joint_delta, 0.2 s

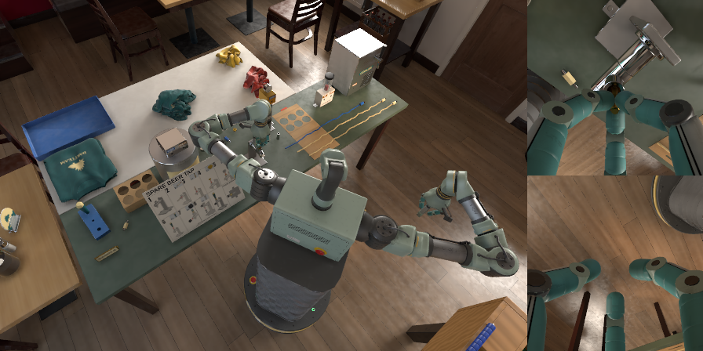R joints 96 85 -83 129 -125 124 91, 317 -409 266, 0 0 -100, 0 100 0, 31, tips 0 -24 147, 20 12 147, -20 12 146. L joints 74 74 -70 120 128 -118 -51, 381 386 203, -1 0 -100, 71 71 -1, 3, tips 0 9 146, 8 -5 147, -9 -5 146. Torso joints 397. Base. Camera -475 7 1385, 49 20 -85, 42 -91 3

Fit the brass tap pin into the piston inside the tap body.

R500500500500500500500499t500501500i500500500m499500500 L499499499500498500500504t500503500i502499500m498499500 B500500500
